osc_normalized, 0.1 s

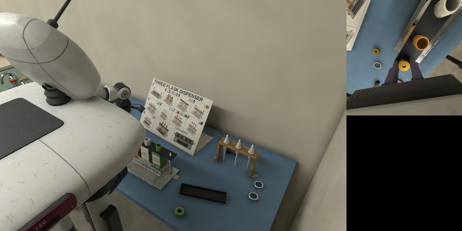R 561 254 140, -1 0 -100, -71 -70 1, 29. Base. Camera -49 -482 852, 67 49 -56, 59 -81 -1

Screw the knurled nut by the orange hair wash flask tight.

[0.000, 0.000, 0.000, -0.001, -0.001, 0.005, 0.61, 0.000, 0.000, 0.000]
